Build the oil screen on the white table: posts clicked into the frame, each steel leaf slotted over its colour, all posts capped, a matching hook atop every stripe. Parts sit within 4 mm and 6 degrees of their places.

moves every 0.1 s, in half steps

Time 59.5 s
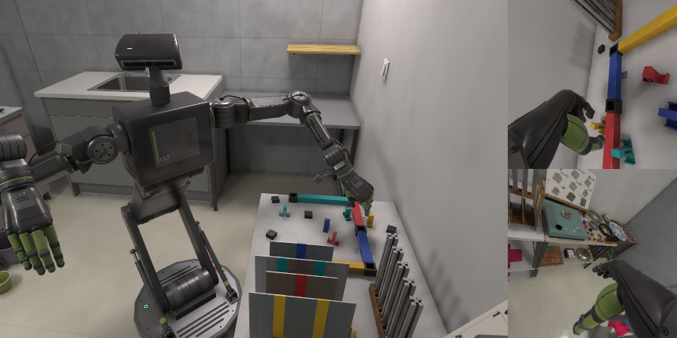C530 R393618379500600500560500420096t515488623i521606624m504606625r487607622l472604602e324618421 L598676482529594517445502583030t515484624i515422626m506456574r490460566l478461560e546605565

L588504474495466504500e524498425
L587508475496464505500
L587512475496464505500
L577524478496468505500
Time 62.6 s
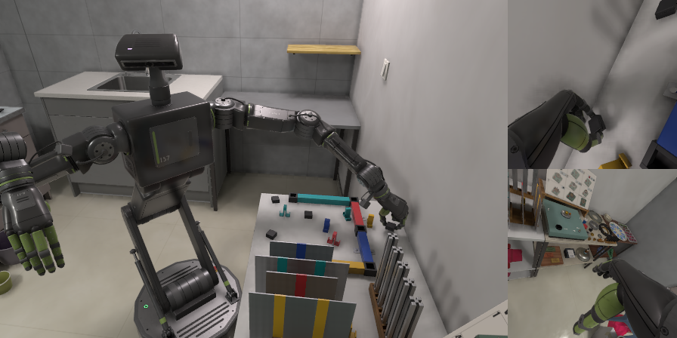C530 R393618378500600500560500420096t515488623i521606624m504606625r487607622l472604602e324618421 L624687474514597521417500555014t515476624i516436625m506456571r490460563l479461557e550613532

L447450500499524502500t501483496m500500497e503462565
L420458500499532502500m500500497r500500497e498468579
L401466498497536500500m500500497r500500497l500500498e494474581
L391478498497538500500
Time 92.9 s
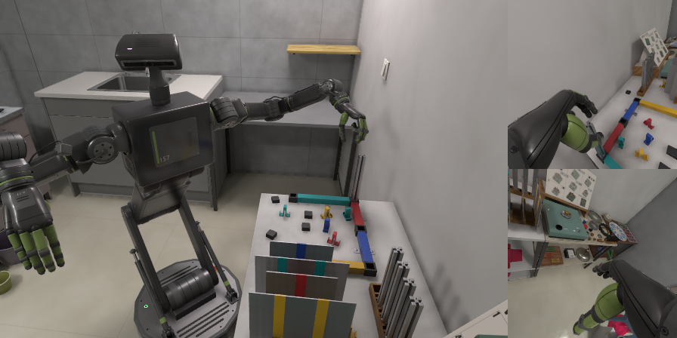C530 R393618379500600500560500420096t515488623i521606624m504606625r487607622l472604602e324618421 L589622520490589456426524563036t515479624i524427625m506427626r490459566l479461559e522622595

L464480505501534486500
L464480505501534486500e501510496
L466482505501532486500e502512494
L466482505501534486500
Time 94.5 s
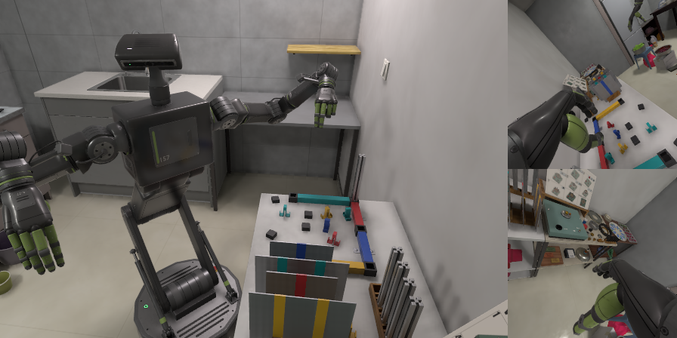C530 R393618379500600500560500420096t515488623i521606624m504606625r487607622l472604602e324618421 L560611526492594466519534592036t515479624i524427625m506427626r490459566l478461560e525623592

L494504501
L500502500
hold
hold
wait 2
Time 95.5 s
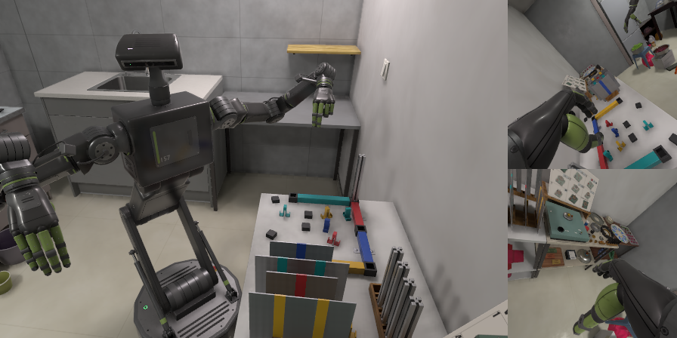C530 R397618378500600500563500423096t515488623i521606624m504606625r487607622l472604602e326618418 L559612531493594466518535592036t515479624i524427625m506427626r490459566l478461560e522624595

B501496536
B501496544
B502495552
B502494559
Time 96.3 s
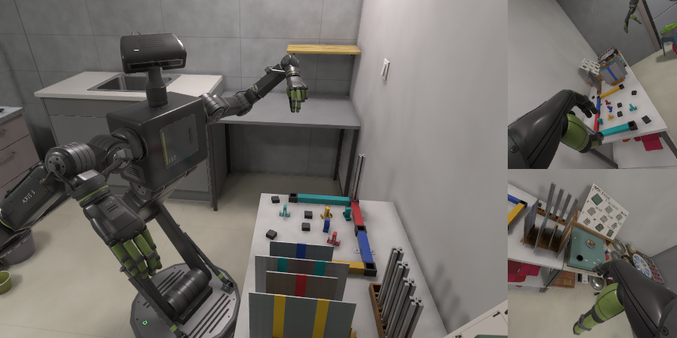C530 R443618373500600500586500449096t515488623i521606624m504606625r487607622l472604602e360618387 L541611572506594466485535593036t515479624i524427625m506427626r490459566l478461560e487624619

B503492582
B503491583
B503492582
B503492580
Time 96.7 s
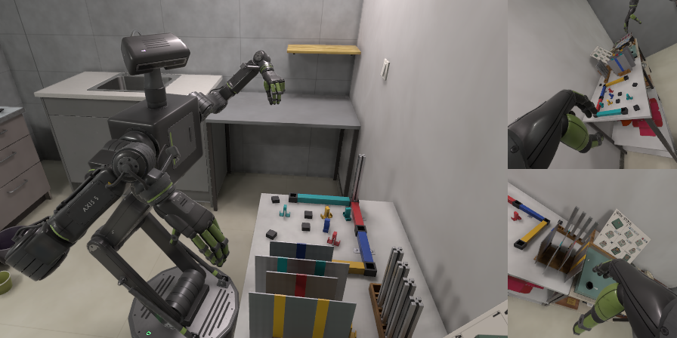C530 R474618379500600500596500472096t515488623i521606624m504606625r487607622l472604602e390618373 L520611596514594468462535586036t515479624i524427625m506427626r490459566l478461560e456624628

B502492579
B502492576
B502493572
B502494566
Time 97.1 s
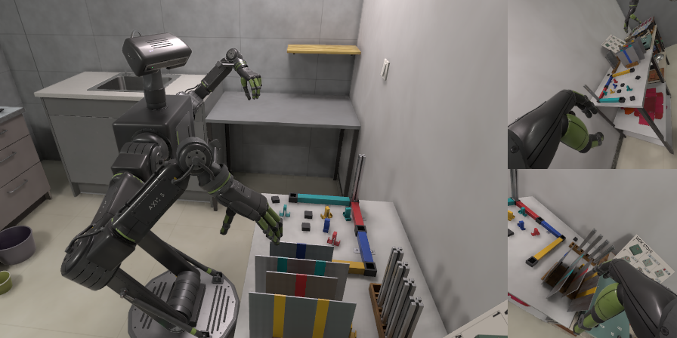C530 R500618391500600500600500494096t515488623i521606624m504606625r487607622l472604602e420618366 L497611613521594472444535575036t515479624i524427625m506427626r490459566l478461560e427624630

B502494560
B502495553
B501496546
B501496538
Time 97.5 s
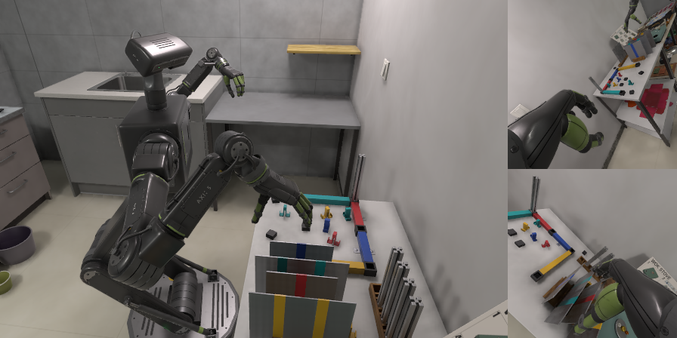C530 R517618403500600500600500509096t515488623i521606624m504606625r487607622l472604602e443618366 L480611622525594476433535566036t515479624i524427625m506427626r490459566l478461560e406624628

B501497528
B501498519
B500499509
hold
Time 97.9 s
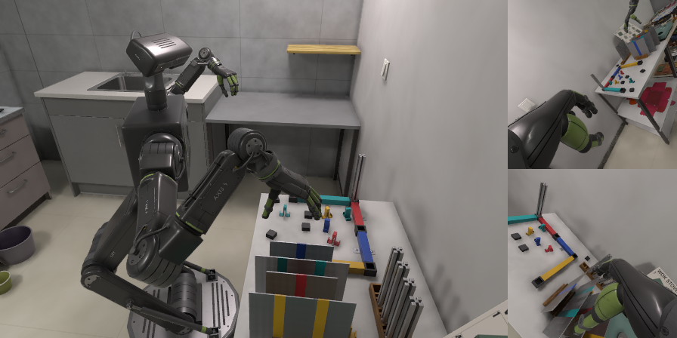C530 R522618407500600500599500514096t515488623i521606624m504606625r487607622l472604602e451618367 L474611624526594477430535563036t515479624i524427625m506427626r490459566l478461560e399624625

hold
hold
Rr500498500
Ri501500500m501500500r500475500l501490505
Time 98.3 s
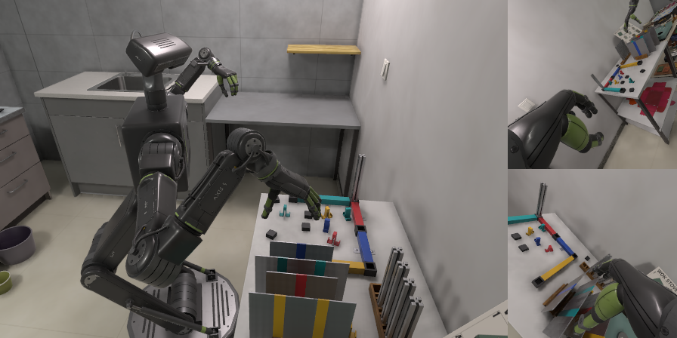C530 R521618407500600500599500514096t515488623i521606624m504606625r487605622l472604602e451618367 L474611624526594477430535563036t515479624i524427625m506427626r490459566l478461560e399624625

Ri502500500m502500500r501445484l504460505
Rr502440459l507437484
Ri502500500r503460446l506447458
Rr501486460l503474456
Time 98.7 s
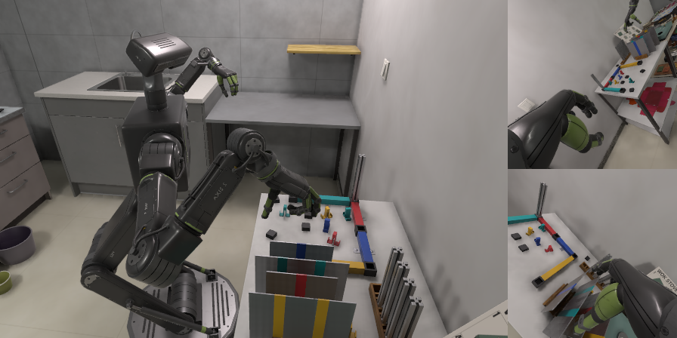C530 R521618407500600500599500514096t515488623i523605624m506606625r490540576l478538579e451618367 L474611624526594477430535563036t515479624i524427625m506427626r490459566l478461560e399624625

Rr501498482l501496471
hold
R504500498t500506501i500491501m500493500r500500498l500500495
R515500496500502500500t500512501i500485501m500488500r500500499
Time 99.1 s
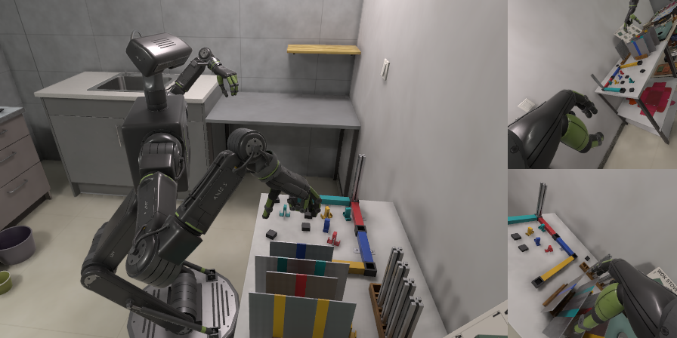C530 R522618407500600500599500514096t515491624i524600625m506603625r490540566l479539560e451618367 L474611624526594477430535563036t515479624i524427625m506427626r490459566l478461560e399624625

R526500495t500513501i500486501m500488500
R540502493500504500500t500513500i500489500m500488500
R553506490500506500500t500512500i500489500m500488500
R564510486500508500500t500513500i500489500m500488500
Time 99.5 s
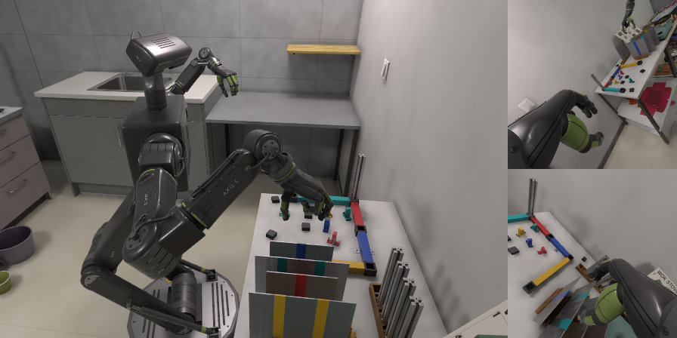C530 R531619405499600500599501510063t515507624i524584626m506587625r490540566l478539560e452610366 L474611624526594477430535563036t515479624i524427625m506427626r490459566l478461560e399624625

R569512485500510500500t500513500i500489500m501488500
R575512484501510498500t500511500i500495500m501489500
R578514484500510497500t500503500i500495500m500495500
R580514483500510497500t500502500i500497500m500496500
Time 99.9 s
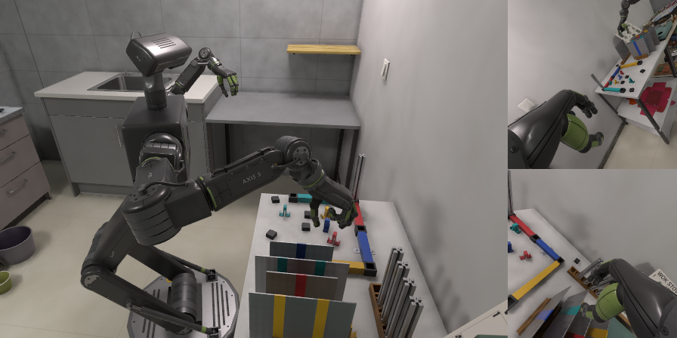C530 R547622402499600500600501503043t515518624i524576626m506576625r490540566l478539560e455590367 L474611624526594477430535563036t515479624i524427625m506427626r490459566l478461560e399624625

R580514483501510498500t500499500i500498500m500499500e547428531
R580514483501510498500t500510499i499495499m500494499r500500499l501501499e553448533
R580514483501510498500t500501500i500499500m500499500r500501500l501500500
R578514484501510498500t501509499i500495499m500495499r500500499l501500499
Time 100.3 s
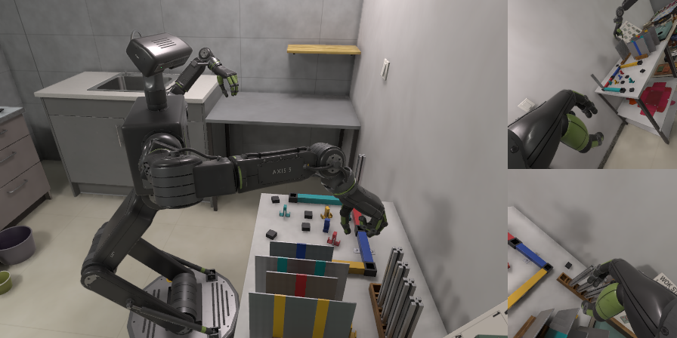C530 R564625399499600501600501496035t515522624i523572625m506572625r490540566l479539559e466576375 L474611624526594477430535563036t515479624i524427625m506427626r490459566l478461560e399624625

R578514484500510497500t500497500i500502500m500502500r500500501l500500501
R576516485500510497500
R570518488501508498500
R560518488501508498500
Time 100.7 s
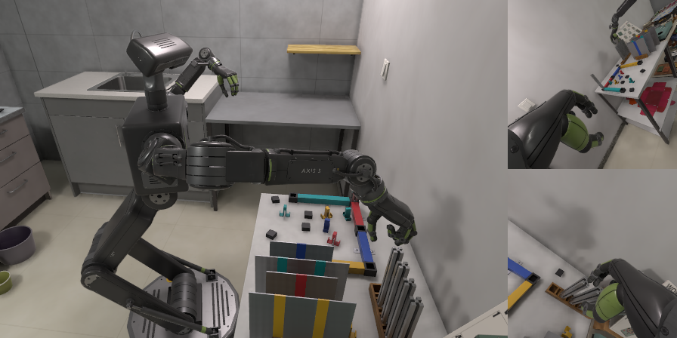C530 R580629396500600502599501489038t515520624i523573625m506574625r490540566l479539560e480573384 L474612624526594477430535563036t515479624i524427625m506427626r490459566l478461560e399624625

R550518487498508499500
R534518491498506499500
R521518496
R508510496
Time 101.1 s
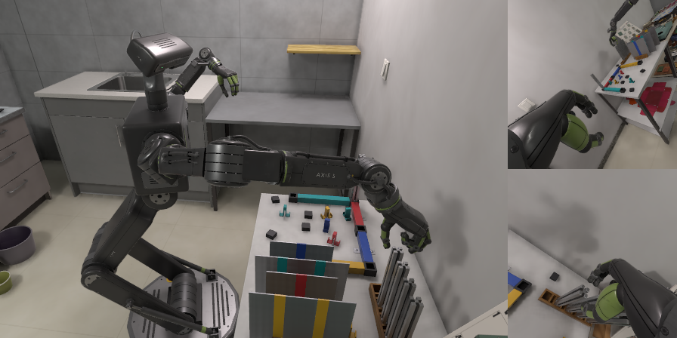C530 R587633395500600501599500486039t515520624i523574625m506574625r490540566l479539560e488576389 L474612624525594477430535563036t515479624i524427625m506427626r490459566l478461560e399624625

hold
hold
hold
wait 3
R498496499
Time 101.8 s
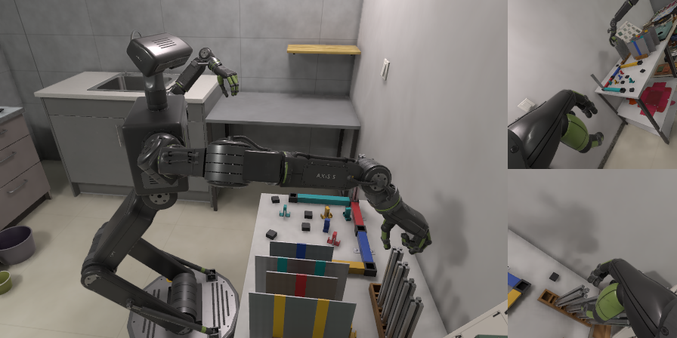C530 R587633395500600501599500486039t515520624i523574625m506574625r490540566l479539560e488576389 L474611624525594477430535563036t515479624i524427625m506427626r490459566l478461560e399624625

hold
hold
hold
R487490508
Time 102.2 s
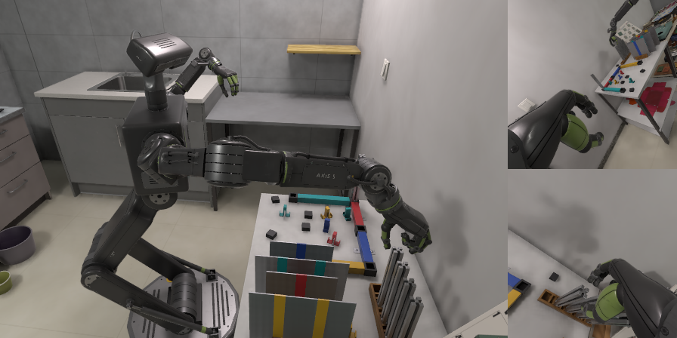C530 R587633395500600501599500486039t515520624i523574625m506574625r490540566l479539560e488576389 L474612624525594477430535563036t515479624i524427625m506427626r490459566l478461560e399624625

R474480515500498500500
R454472528500494500500
R435468539500492500500
R421466548500490500500
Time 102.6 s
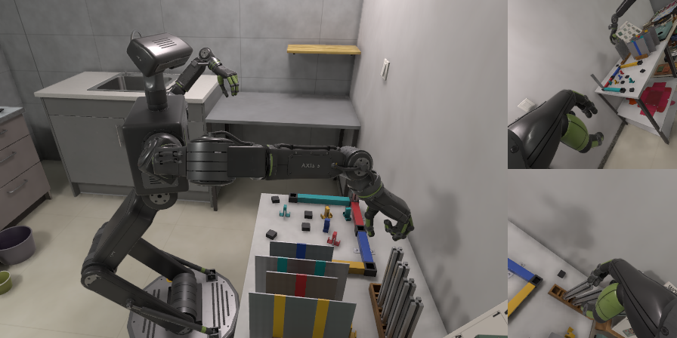C530 R576627401500600501599500490039t515520624i523574625m506574625r490540566l479539560e480572385 L474612624525594477430535563036t515479624i524427625m506427626r490459566l478461560e399624625

R415466553500490500500
R413468555499488502500
R415468553500488503500
R415466553502488501500
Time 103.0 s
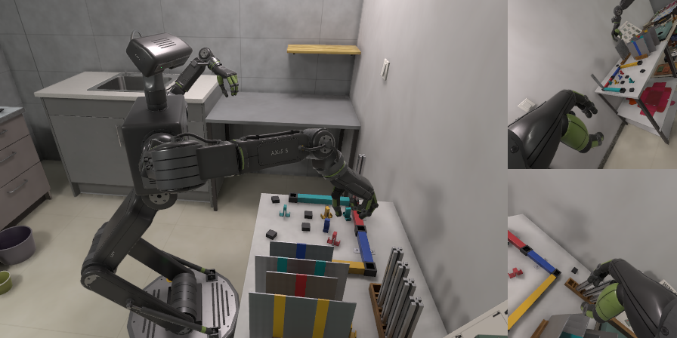C530 R558620413501600500600499498039t515520624i523574625m506574625r490540566l479539560e467570378 L474611624526594477430535563036t515479624i524427625m506427626r490459566l478461560e399624625

R415464553502488501500
R416462552500488503500
R419460551500488503500
R423464549500488503500
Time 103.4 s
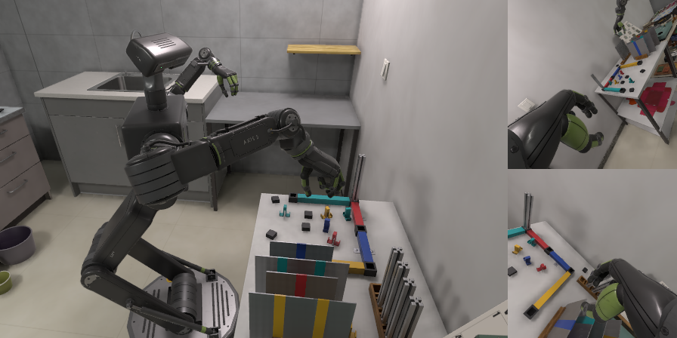C530 R540613424501600500600499507039t515520624i523574625m506574625r490540566l479539560e457573373 L474611624526594477430535563036t515479624i524427625m506427626r490459566l478461560e399624625

R430470542503488502500
R447484530503490502500
R465498519502494501500
R484502511
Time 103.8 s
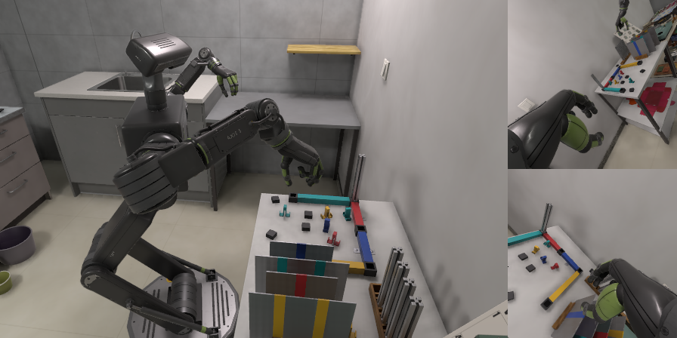C530 R529610430500600501599499513039t515520624i523574625m506574625r490540566l479539560e453575371 L474611624526594477430535563036t515479624i524427625m506427626r490459566l478461560e399624625

hold
hold
R501500498
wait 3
R502502497
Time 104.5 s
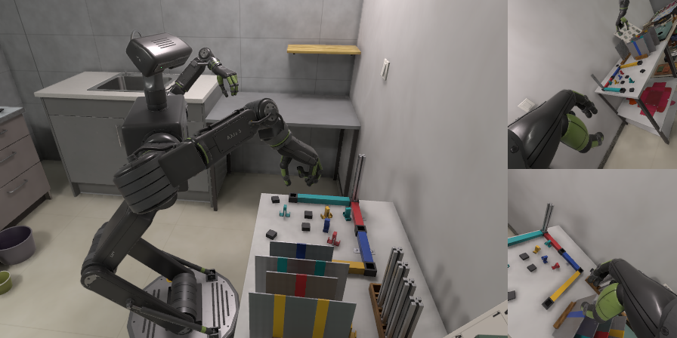C530 R529610430500600501599500513039t515520624i523574625m506574625r490540566l479539560e453575371 L474611624526594477430535563036t515479624i524427625m506427626r490459566l478461560e399624625

hold
R501500498
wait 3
R500500497
R499498492500502500500
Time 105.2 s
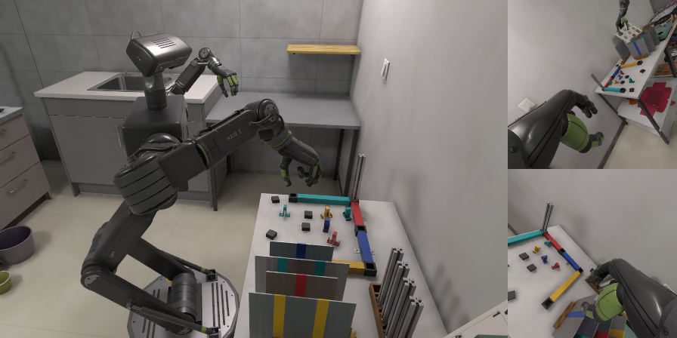C530 R529611429500600501599500512039t515520624i523574625m506574625r490540566l479539560e453575371 L474611624526594477430535563036t515479624i524427625m506427626r490459566l478461560e399624625

R498498486502504501500
R497498480502504501500
R497500478503506500500e488514493
R495500474503508500500e483514492
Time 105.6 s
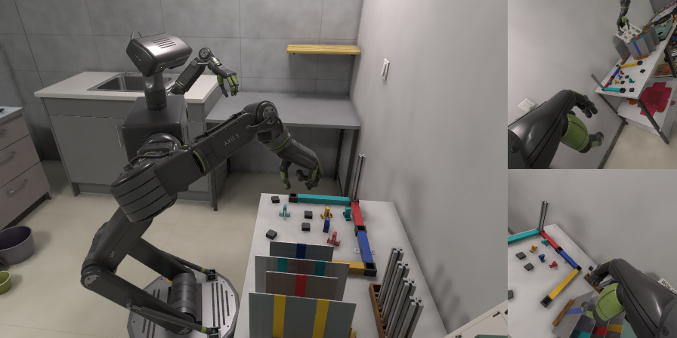C530 R529610425500600503600500508039t515520624i523574625m506574625r490540566l479539560e451578370 L474611624526594477430535563036t515479624i524427625m506427626r490459566l478461560e399624625

R493500472503508500500e484520491
R493502472503508500500e486526489
R495504474504508501500e486528489
R494506475506508499500e486528492
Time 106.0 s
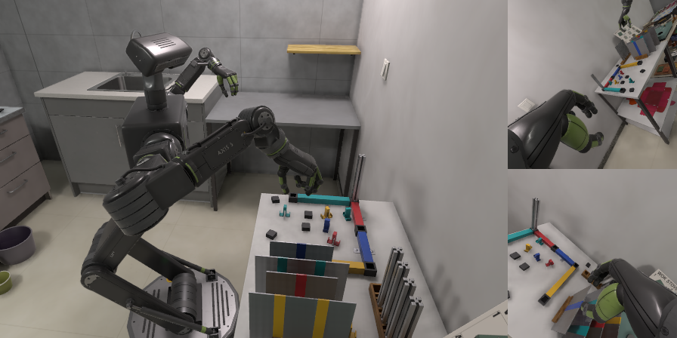C530 R527611420500600506600500502039t515520624i523574625m506574625r490540566l479539560e448584367 L474612624526594477430535563036t515479624i524427625m506427626r490459566l478461560e399624625

R494506478504508501500e490534490
R493508482504506501500e496536492
R497510488506504502500e500538493
R498510493506502502500e504534495
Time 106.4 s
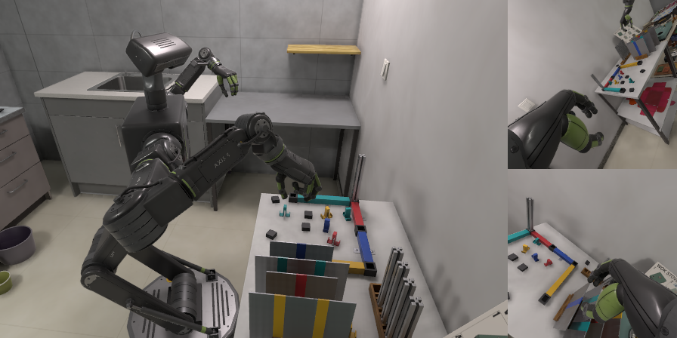C530 R526613417500599511600500498039t515520624i523574625m506574625r490540566l479539560e447592366 L474611624526594477430535563036t515479624i524427625m506427626r490459566l478461560e399624625

R500510497506500502500e510534497
R500508503e517534498
R503508510502498501500e523534500
R504506515502496501500e528528503
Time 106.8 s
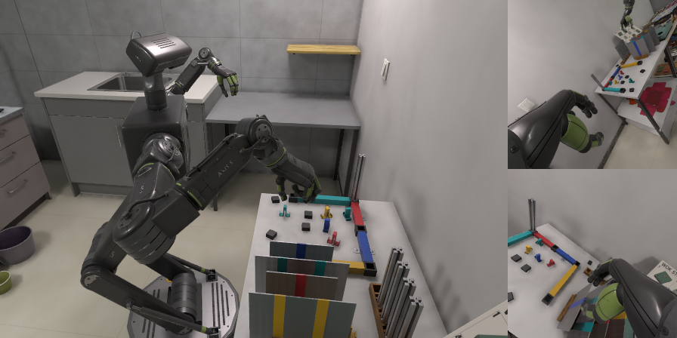C530 R526615418499599513600501499039t515520624i523574625m506574625r490540566l479539560e450599365 L474611624526594477430535563036t515479624i524427625m506427626r490459566l478461560e399624625

R505504519500494503500e529526505
R507498520499492502500e532518507 Le497496500
R507496523497492500500e534514505
R507494523496492499500e534508508 Le497500500
